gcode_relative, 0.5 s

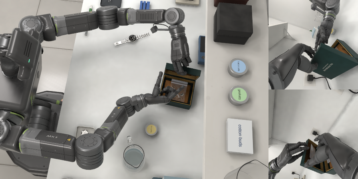R 682 99 909, 44 88 19, 90 -42 -14, 65, tips 15 -7 124, 15 101 125, 6 43 75, -10 40 66, -21 39 59. L 729 158 923, 50 -32 -81, 17 95 -27, 25, tips 15 -30 123, 24 -70 125, 6 -71 125, -10 -43 56, -22 -42 51. Camera 566 -466 2124, -3 39 -92, 99 10 1

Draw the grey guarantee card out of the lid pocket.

T1 G91 G1 X29.6 Y11.5 Z-9.1 A-15.9 B3.0 C7.5 S66.0
T1 M100 (middle) 0.0 0.0 -1.1
T2 G91 G1 X0.0 Y-0.4 Z0.0 A0.0 B0.0 C0.0 S9.8
